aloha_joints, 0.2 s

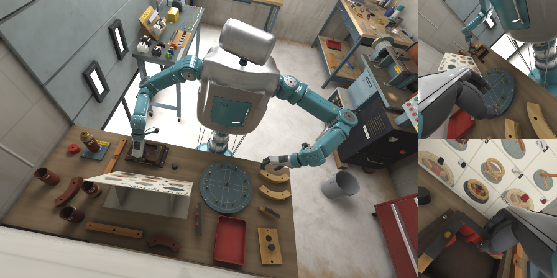R joints -7 52 6 112 46 -70 17, 392 -420 916, -14 2 -99, 99 -3 -14, 17, tips 15 28 125, 21 61 126, 4 61 125. L joints 78 70 -77 113 113 -66 -54, 381 243 1062, 0 0 -100, 0 100 0, 44, tips 16 -18 124, 21 -77 126, 4 -76 125. Torso joints 387. Base. Camera 830 -87 1877, -55 0 -83, -16 98 11
[1.362, 1.225, -1.340, 1.977, 1.977, -1.155, -0.935, 0.46, 0.016, -0.018, 0.124, 0.021, -0.077, 0.126, 0.004, -0.076, 0.125, -0.114, 0.912, 0.108, 1.959, 0.802, -1.215, 0.290, 0.18, 0.015, 0.028, 0.125, 0.021, 0.061, 0.126, 0.004, 0.061, 0.125, 0.387, 0.000, 0.000, 0.000]

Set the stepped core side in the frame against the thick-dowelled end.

[1.362, 1.225, -1.340, 1.972, 1.976, -1.153, -0.932, 0.45, 0.016, -0.017, 0.124, 0.021, -0.077, 0.125, 0.004, -0.076, 0.125, -0.113, 0.920, 0.117, 1.971, 0.811, -1.229, 0.296, 0.27, 0.015, 0.023, 0.125, 0.021, 0.068, 0.126, 0.004, 0.067, 0.125, 0.387, 0.000, 0.000, 0.000]
